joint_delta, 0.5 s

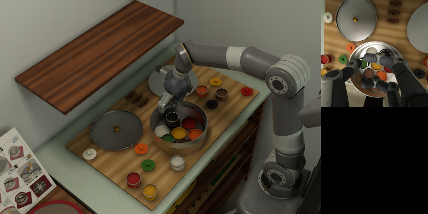R joints 6 4 -7 108 -6 64 59, 565 -75 182, 25 9 -96, -8 -99 -12, 64, tips 0 -48 176, 30 -16 152, 0 40 178, -30 -21 138. Torso joints 615. Base. Camera 4 872 1321, 37 -58 -73, -86 -50 -4

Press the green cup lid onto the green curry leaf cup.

R500500500500500500500484t500498500i500500501m500480495r500503507 B500500500
